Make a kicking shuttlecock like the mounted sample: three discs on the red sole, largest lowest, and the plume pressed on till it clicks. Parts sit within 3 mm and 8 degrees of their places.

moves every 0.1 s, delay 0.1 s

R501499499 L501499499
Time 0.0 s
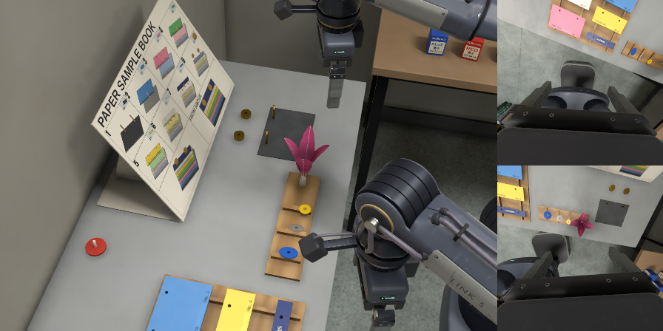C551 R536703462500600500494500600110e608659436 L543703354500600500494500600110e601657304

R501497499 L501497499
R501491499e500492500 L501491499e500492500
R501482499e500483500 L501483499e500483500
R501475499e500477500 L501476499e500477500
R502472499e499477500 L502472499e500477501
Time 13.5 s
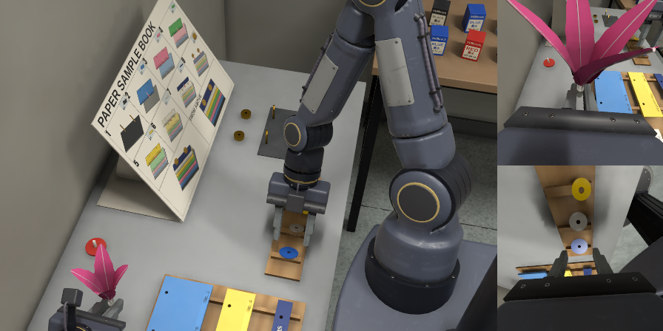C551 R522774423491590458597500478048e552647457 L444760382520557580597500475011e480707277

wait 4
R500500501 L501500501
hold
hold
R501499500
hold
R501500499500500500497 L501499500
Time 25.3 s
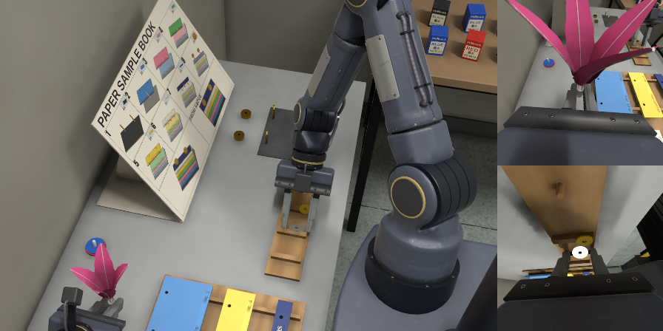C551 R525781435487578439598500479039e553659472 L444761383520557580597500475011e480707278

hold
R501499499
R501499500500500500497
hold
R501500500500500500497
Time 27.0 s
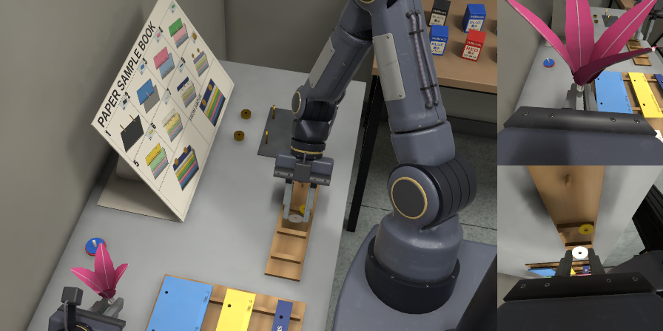C551 R523773436489579440599502484030e555652466 L444760383520557580597500475011e480707278

R461497482508484504500
R460499482508484504500
R461500483507484504500
R461500483507484505500
R460500484508484505500
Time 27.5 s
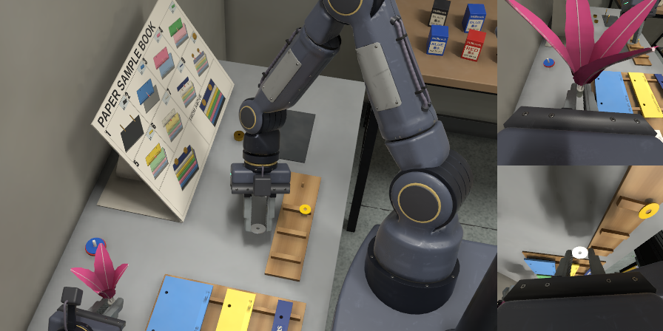C551 R502772427499587450599509514030e540653458 L444761383520557579597500475011e480707278

R458499485508484505500
R457499486508484504500
R458500488508484504500
R458500490508484504500
R457500492508484505500
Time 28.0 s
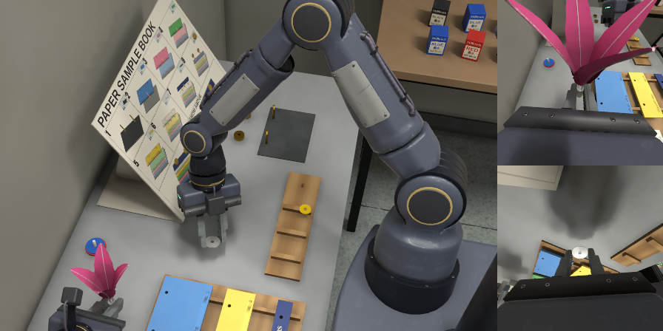C551 R482773420505592462591512541030e528655449 L444761383520557580597500475011e480707278

R456500493508484505500
R455500495508484505500
R455500498508484504500
R456499500508484504500
R455499503508484505500
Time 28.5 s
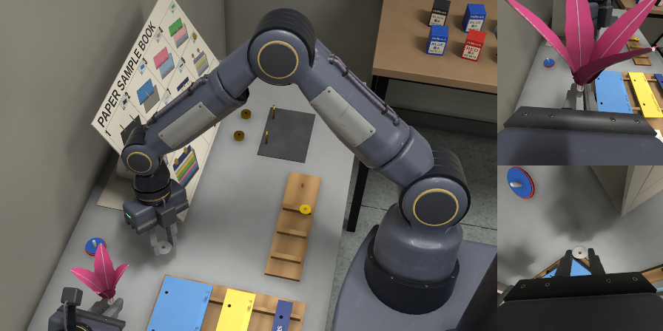C551 R458773417507597477574510566030e515663438 L444761383520557580597500475011e480706278

R455499506508484505500
R456500510508484505500
R457500513508484504500
R461502515508485504500
R467505514507486504500
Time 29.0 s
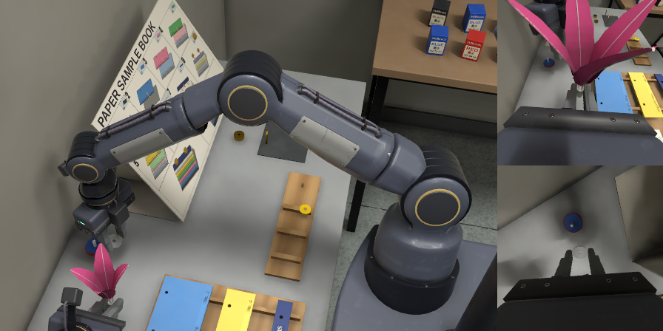C551 R434773421504600493551504586030e503676430 L444761383520557580597500475011e480706277

R477508510505489504500
R486510505504493503500
R494506502502496502497
R498502500
hold
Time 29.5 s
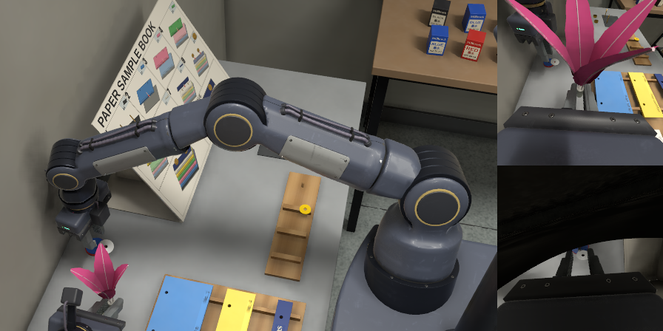C551 R425777425500600500537500593028e498687426 L444761383520557580597500475011e480706277

hold
R502499500500501500497
hold
R502499500500500500497
hold
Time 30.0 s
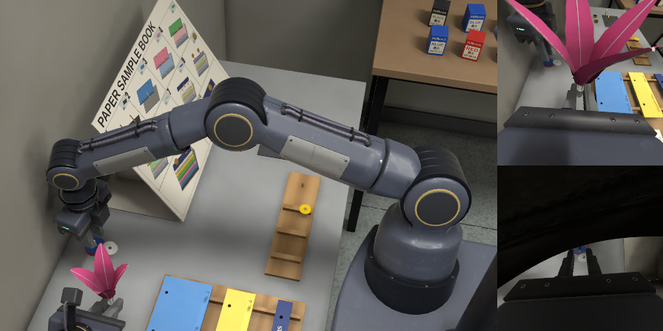C551 R425777425500600500538500593019e498687426 L444761383520557580597500475011e480706277

R501499500500500500497
hold
R501500500500500500497
hold
R501499500500500500497
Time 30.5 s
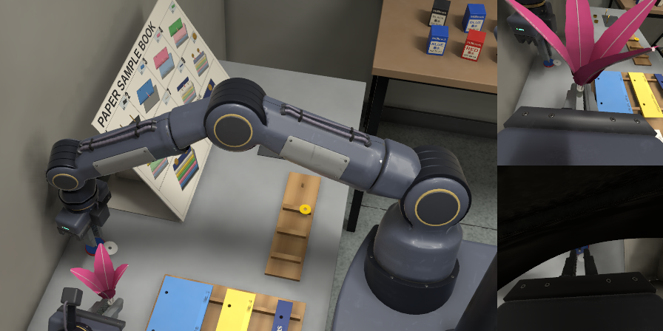C551 R425777424500600500537500593013e498687426 L444761383520557580597500475011e480706277

hold
R501499500500500500497
hold
R502499500500500501514
R504499500500496502500
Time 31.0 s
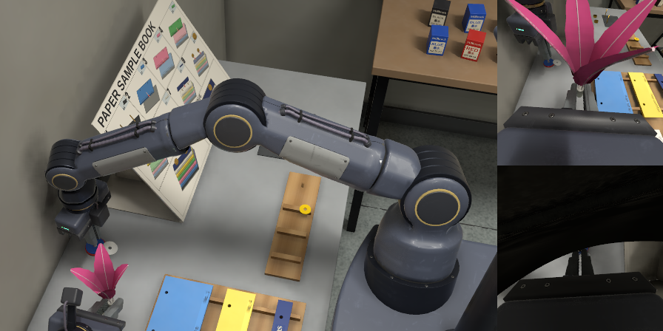C551 R425777424500600500537500593005e498687426 L444761383520557580597500475011e480706277

R507499500501492504521
R509499500501489506500
R510498500501486507514
R511499500501485507500
R511499499501485507506
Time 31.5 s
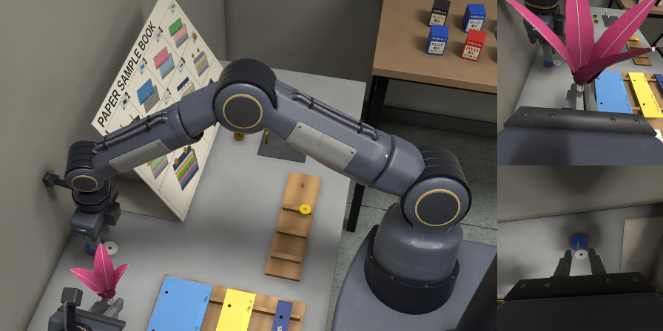C551 R428777424491600501520501598033e501679428 L444761383520557580597500475011e480706277

R511499499501485507500
R511498499501486507503
R509499499501490505500
R506499499501493504500
hold
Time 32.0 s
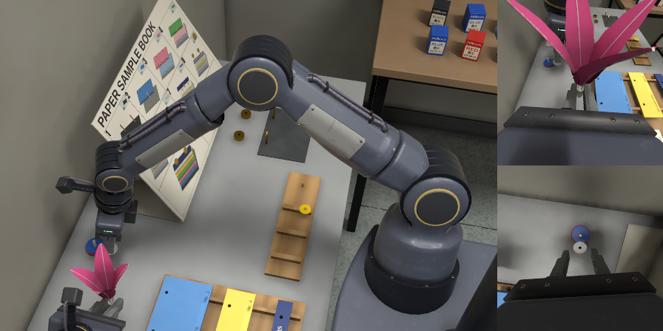C551 R433777424480598499497500600042e507671433 L444761383520557580597500475011e480707277

R502499500500499501500
hold
hold
R499507501500500499497
R497514501500501498500
R497515500
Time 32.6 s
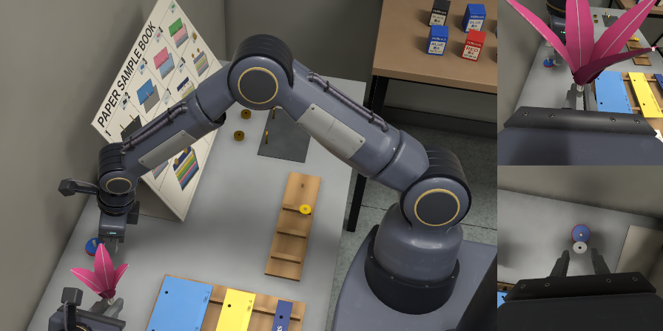C551 R433779424479598499495500600042e507671433 L444761383520557580597500475011e480706278

R498511500
R499508500
R500506501
hold
hold
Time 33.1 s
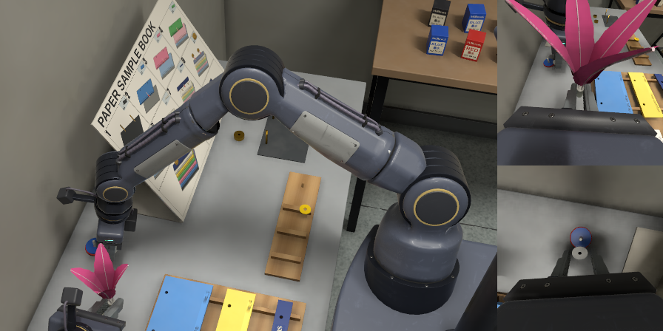C551 R432784424480598499495500600039e504676432 L444761383520557580597500475011e480706277

R501499500500500500497
hold
hold
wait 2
R501499500500500500497
hold
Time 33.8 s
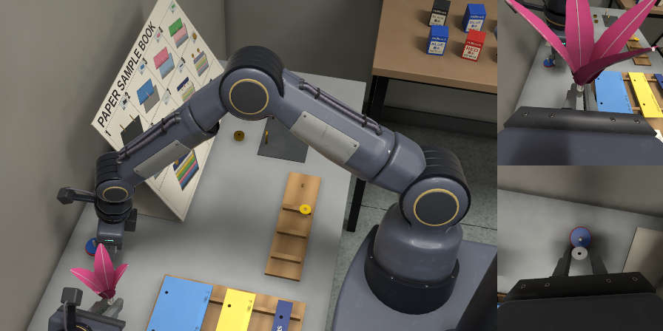C551 R432784424480598499495500600033e504676432 L444761383520557580597500475011e480706277

R501499500500500500497
hold
R501499500500500500497
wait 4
R501490500
R500481500
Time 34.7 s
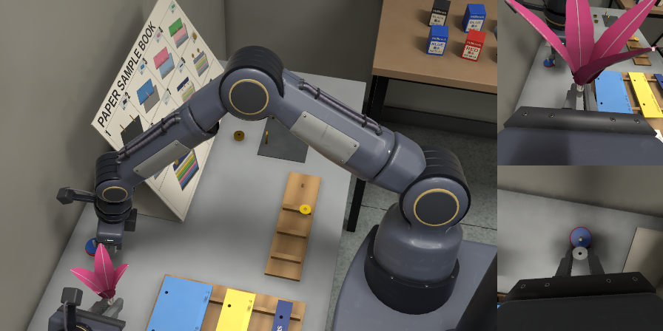C551 R432784424481598499495500600029e504676432 L444761383520557580597500475011e480706277

R496480500500501497500
R491486501500503493500
R487493501500504490500
R486498501500504489500
R489501501500503490500
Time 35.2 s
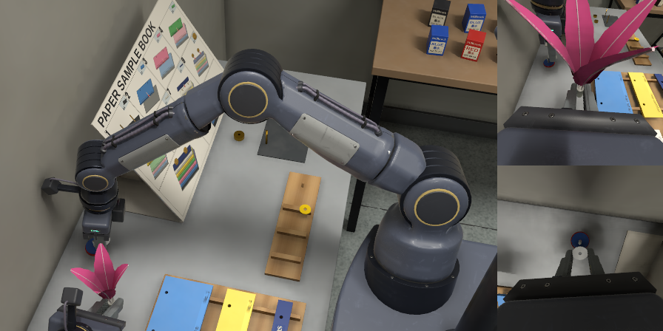C551 R428777424489599500499500600029e502678431 L444761383520557580597500475011e480706277

R492500501500503493500
R497499501500502497500
hold
hold
hold
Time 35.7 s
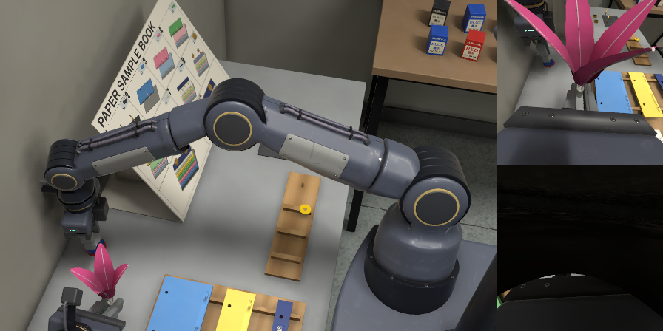C551 R424777425500600500503500600029e497689427 L444761383520557580597500475011e480706277

hold
R501500500
R502502500
R502505500
R501508500
R501510500
R501512500
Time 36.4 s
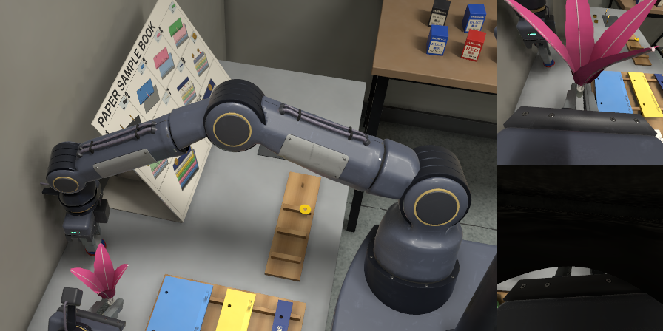C551 R424780424500600500503500600029e497690427 L444761383520557580597500475011e480706277

R502508501
hold
hold
R501499500
R501499500500500500510
hold
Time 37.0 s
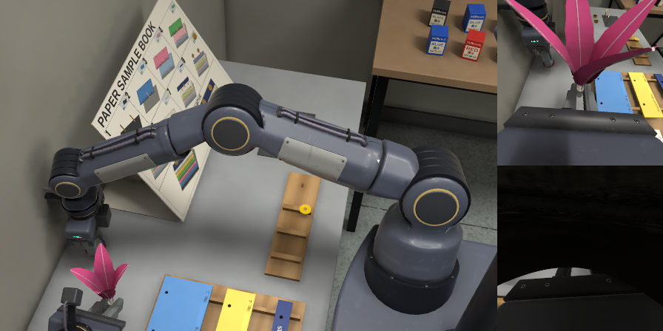C551 R424782425500600500503500600029e497691427 L444761383520557580597500475011e480706277

hold
hold
R501497500
R502486500
R505474498
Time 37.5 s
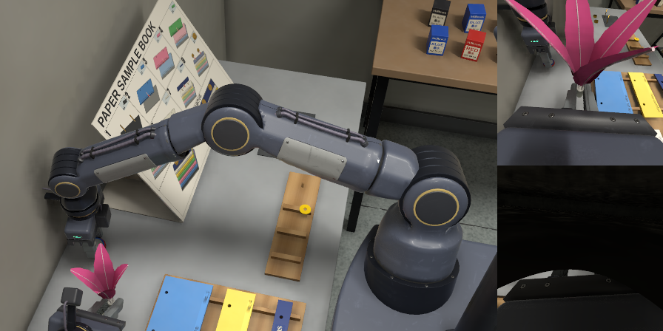C551 R424782425500600500503500600039e497691427 L444761383520557580597500475011e480706277

R519472493
R534479488
R546489488
R551495489
R554498494
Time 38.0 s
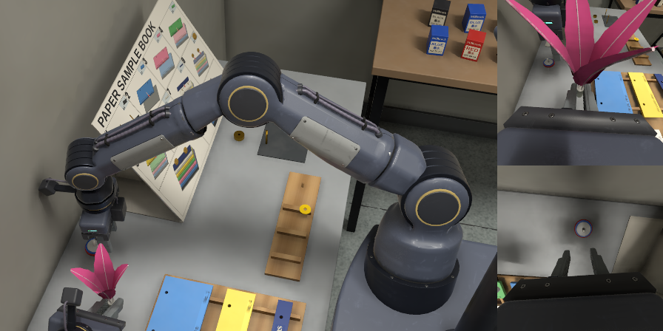C551 R439772420499600500503500600039e507669429 L444761383520557580597500475011e480707277

R553499498
R555499502
R554499505
R554499509
R553500511
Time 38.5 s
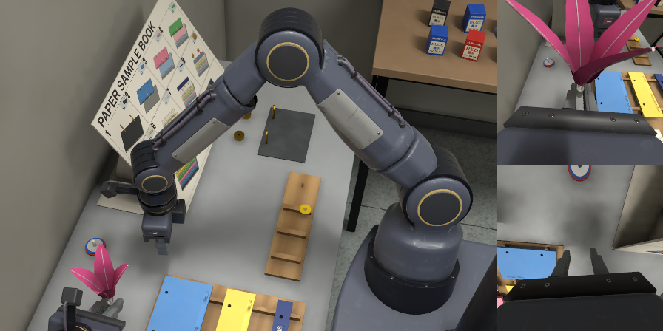C551 R467772421499600500503500600039e521654433 L444761383520557580597500475011e480707278

R552500513
R551499515
R552499517
R551499518
R550499519
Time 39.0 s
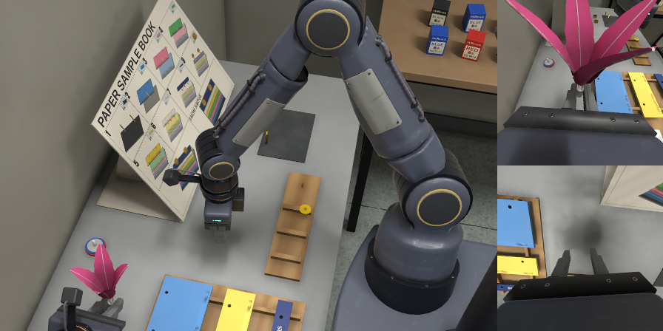C551 R491772428499600500503500600039e532647437 L444761383520557580597500475011e480707278

R550499521
R550499522
R548499522
R546500522
R541501520
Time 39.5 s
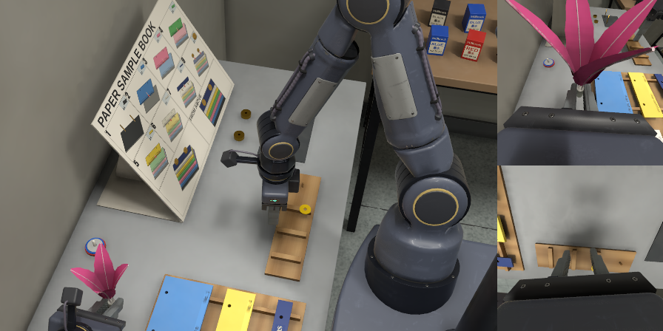C551 R516771440499600500503500600039e548641443 L444761383520557580597500475011e480707278

R531503514500500499500
R523504509
R512503504
hold
hold
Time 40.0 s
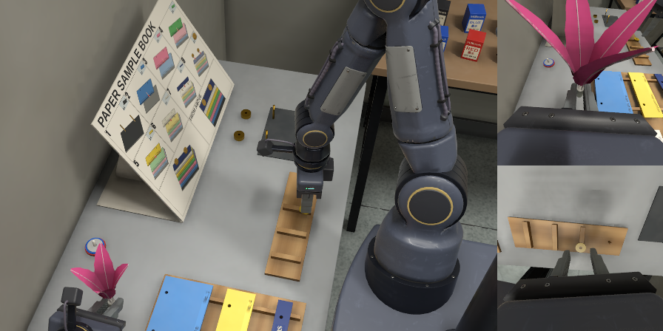C551 R530773447500600500503500600039e555640447 L444761383520557580597500475011e480707278

R501499500
R501500500500500500496
R501503500500504500500
R501506500500508500494
R501508501500510500500
R501509500500510501500
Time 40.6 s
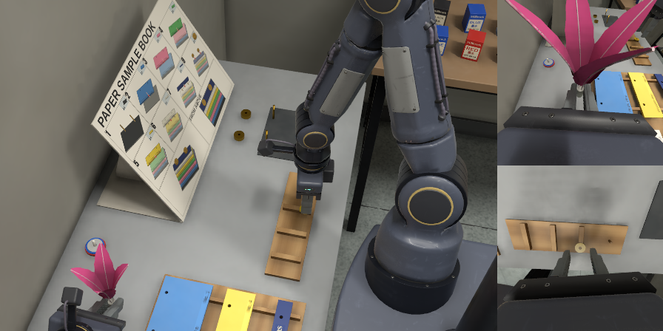C551 R530774447500600500508500600032e553641447 L444761383520557580597500475011e480707278

R501510500500508501500
R502510500500505500500
R501509500
R500506500
R501503500
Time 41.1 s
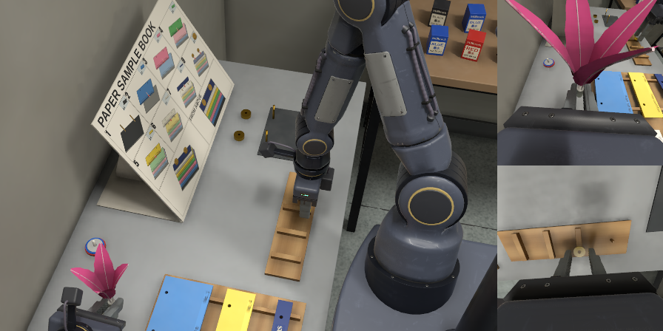C551 R530779447500600500520500598033e545644447 L444761383520557580597500475011e480707278

R501501500
hold
R501500500500500500468
R501499500
hold
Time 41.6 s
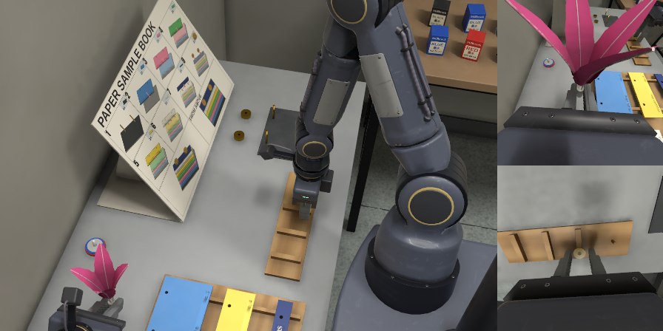C551 R530780447500600500520500598033e544645447 L444761383520557580597500475011e480707278

hold
hold
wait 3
R501495500
R500490499
R495483496
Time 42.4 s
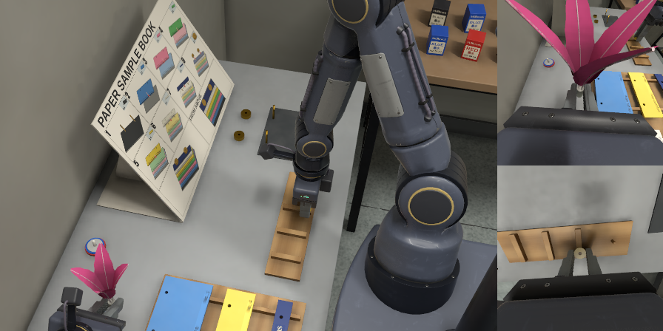C551 R530780447500600500520500598023e545644447 L444761383520557580597500475011e480707278

R487480492
R472485485
R458494478
R450499475e469508489
R450500476e470510490
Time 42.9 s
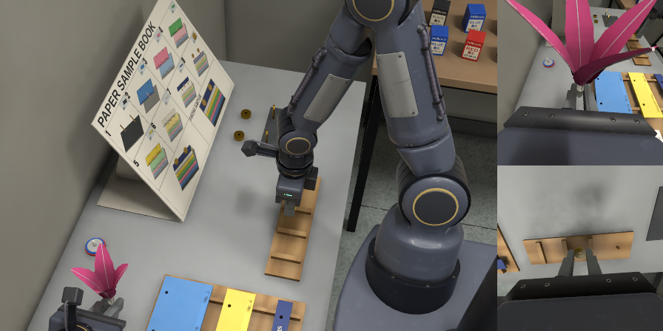C551 R519773441500600500520500598023e547641443 L444760383520557580597500475011e480707278

R449500477500500501500e470511490
R448499477
R449499479
R448499481
R447500484
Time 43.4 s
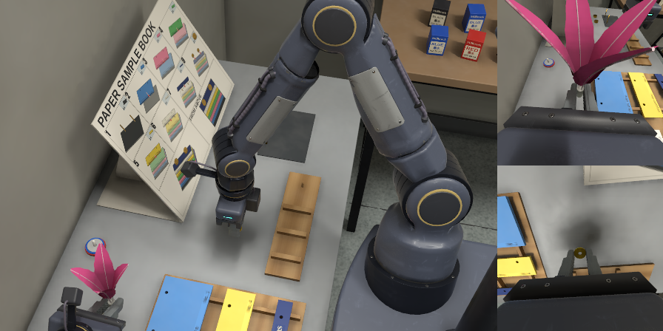C551 R492773429500600500520500598023e532647436 L444761383520557580597500475011e480707278

R447500486
R446499488
R445499490
R445499494
R445499498
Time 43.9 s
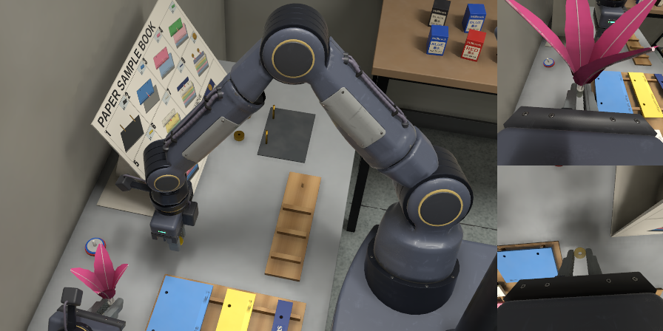C551 R464773421500600500520500598023e517657431 L444761383520557580597500475011e480707278

R445499503
R446500507
R448501511
R453503513
R465507510
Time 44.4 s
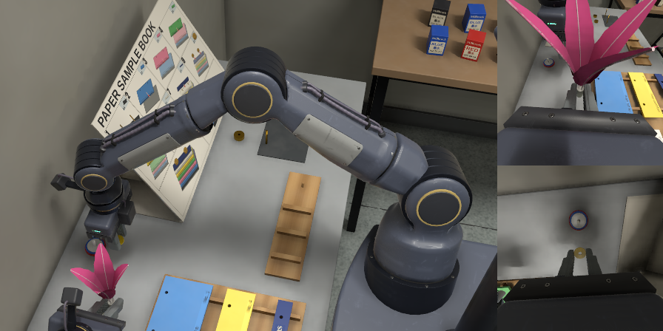C551 R435773422501600500520500598023e503675428 L444761383520557580597500475011e480706277

R478510505
R490507502
R497502501
hold
hold
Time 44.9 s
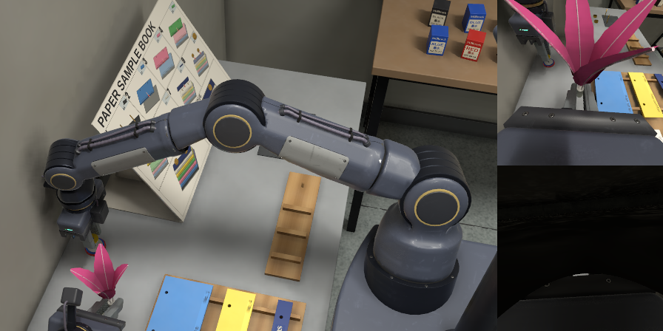C551 R424777424500600500520500598023e497688426 L444761383520557580597500475011e480706277

hold
R501500501
R501502501
R501505501
R501508500
R502511500
R502512500
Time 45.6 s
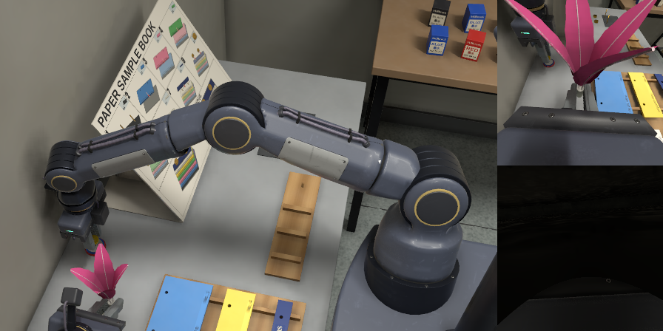C551 R424779425500600500520500598023e497690426 L444761383520557580597500475011e480706277

R501509500
hold
hold
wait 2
R501499501500500500510
R501499501500500500509
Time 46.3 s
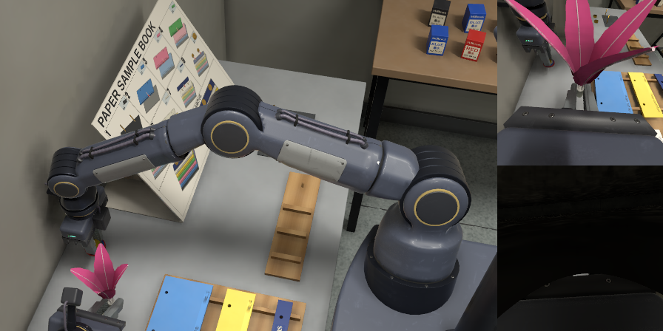C551 R424782424500600500520500598023e496691426 L444761383520557580597500475011e480706277

hold
hold
R502497500
R503484500500501501500
R505472500501502502500
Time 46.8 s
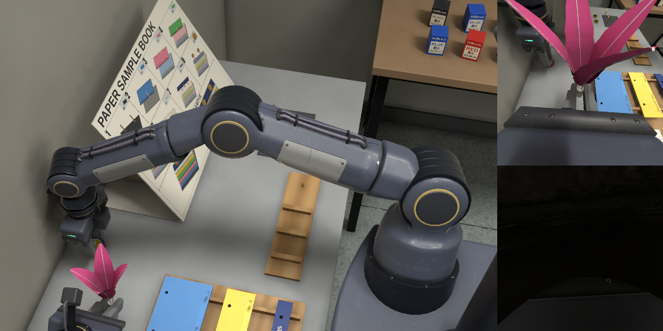C551 R424782425500600500520500598032e496691426 L444761383520557580597500475011e480706277

R514470501502508503500
R524480502503514505500
R530487503504517506500
R532492503504518506500 L500500502
R531494503504518506500 L496502512500498500500
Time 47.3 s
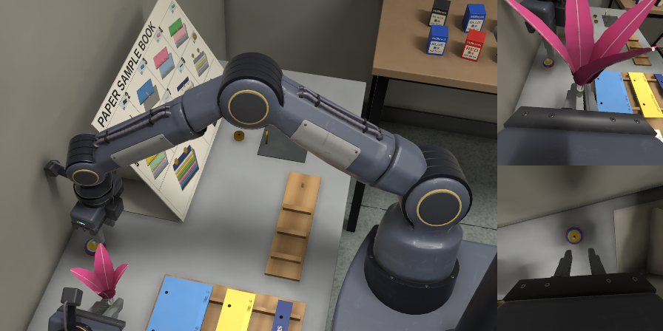C551 R432771425493600505537498593032e504672426 L444761383520557580597500475011e480707277

R530495503504518507500 L491504524500495500500
R530495503504518507500 L487506535500493500500
R531494503504517506500 L484508541500492501500
R530494503504516506500 L482509544499491501500
R528495503504516505500 L481509546499490500500
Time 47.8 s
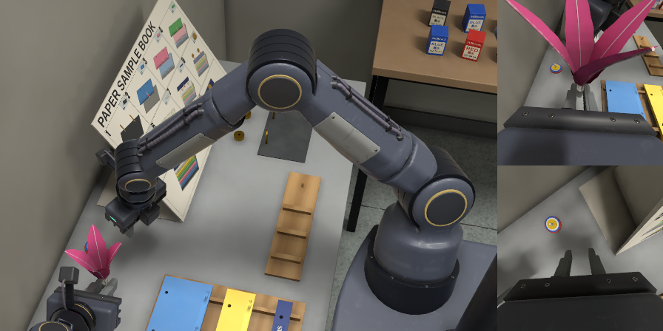C551 R450768427484597517567499574032e517655417 L437764398513557581599500485011e475709292

R522496502503513504500 L482509545500490500500
R516497501502509503500 L482510545500491501500
R509498501 L484512541500491501500
L486512536500492500500
R501500500501500500500 L489512526500493500500
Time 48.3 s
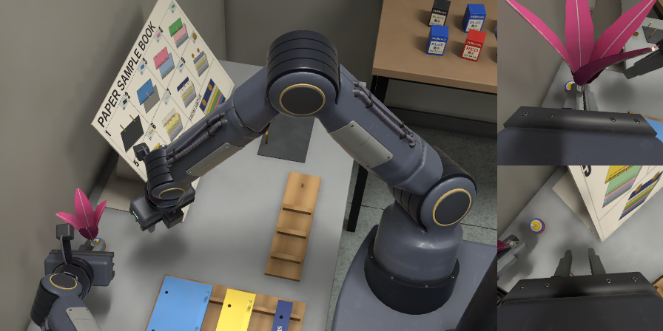C551 R458767428481595523578501562032e520651411 L428769419501558582600500499011e472713310

L492509518500495501500
R501499499500500500500 L497505508
hold
hold
hold
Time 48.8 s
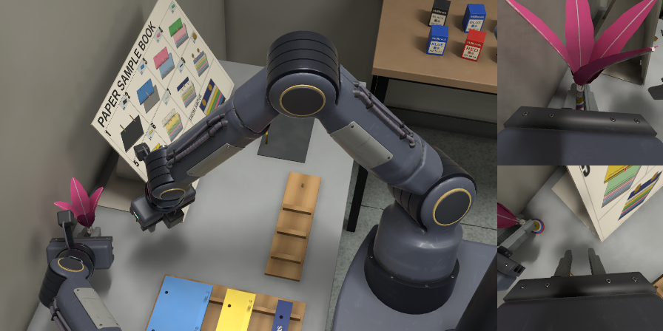C551 R458767429481595523579500562032e520651410 L424774427495558582600500506011e472716319

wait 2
L500499500
L499500500
L500502500
L501504500
L501505499
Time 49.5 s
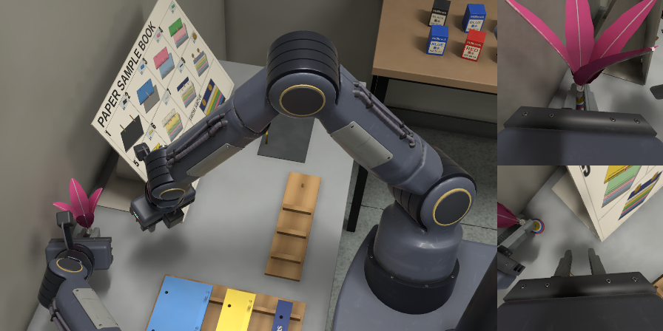C551 R458767428481595523579500562032e520651410 L424774427495558582600500506011e472716319

L501505499
L501503500
L501501500
hold
hold
L501503500
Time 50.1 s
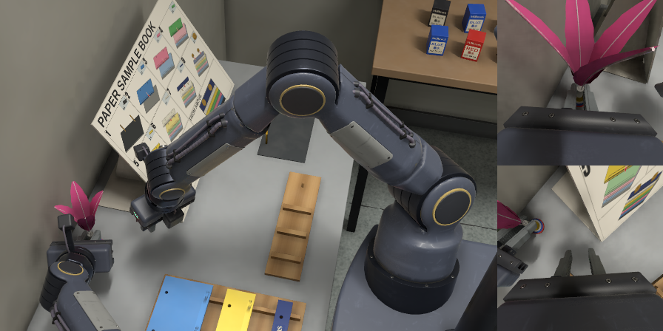C551 R458767428481595523579500562032e520651410 L424776427495558582600500506011e472718320

L501507500
L501508500
L501506499
L501509499
L501511499
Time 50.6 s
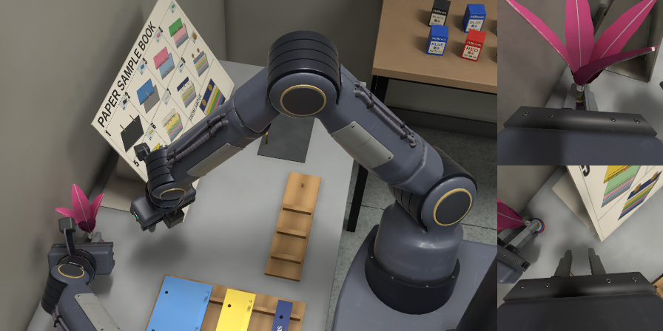C551 R458766428481595523579500562032e520651410 L424778427495557582600500506011e472720320

hold
hold
L501506500
L501502500
L501498499
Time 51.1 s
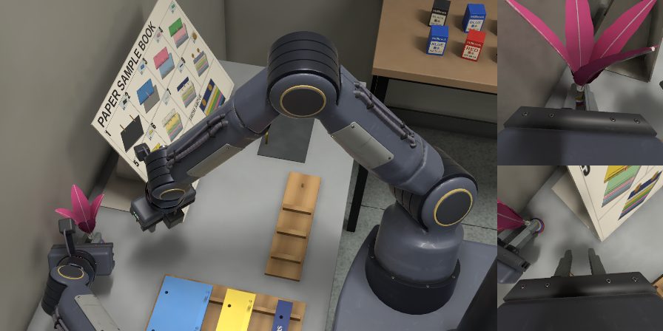C551 R458767428481595523579500562032e520652410 L424778427495557582600500506011e472720320

L501494499
hold
L502495500500500500500
hold
hold
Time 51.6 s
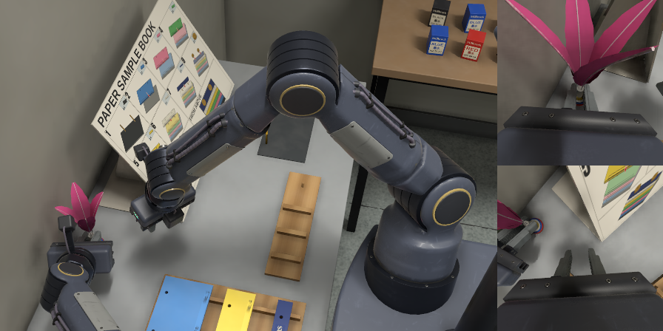C551 R458767428481595523579500562032e520651410 L424777427495558582600500506011e472718320

hold
L501501500
L501502500
L501503500
L501503499500500500522
hold
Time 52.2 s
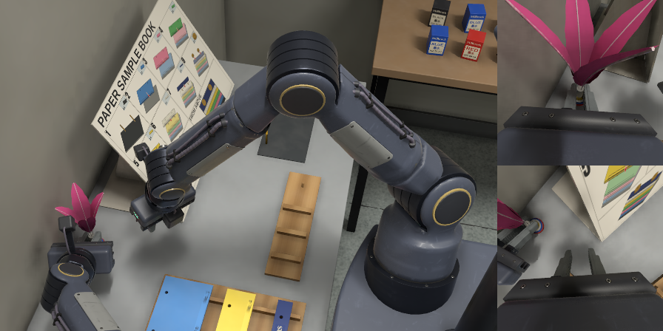C551 R458767428481595523579500562032e520651410 L424778427495558582600500506011e472719320

hold
hold
hold
L501499500
L501498499500500500504
